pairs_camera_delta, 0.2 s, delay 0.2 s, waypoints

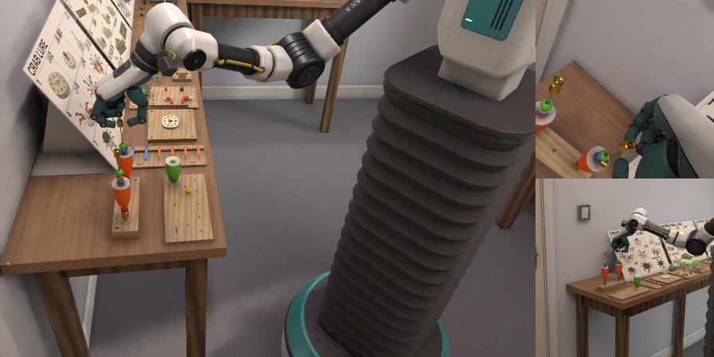R -293 -103 901, -10 77 63, -95 12 -29, 10, tips 18 29 106, 18 65 108, 6 44 73, -10 41 63, -22 40 58. Base. Camera 691, 10 -78 -62

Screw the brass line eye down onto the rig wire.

position x=-2 y=+1 z=-2 rotation rx=+4.2 ry=-36.2 rz=-29.0 grip=-1 thumb thumb_x=+0 thumb_y=+0 thumb_z=+0 index index_x=+1 index_y=+1 index_z=+0 middle middle_x=+0 middle_y=+0 middle_z=+0 ring ring_x=+0 ring_y=+0 ring_z=+1 little little_x=+0 little_y=+0 little_z=+1 | base forward=+0 left=+0 turn_left=+0.0
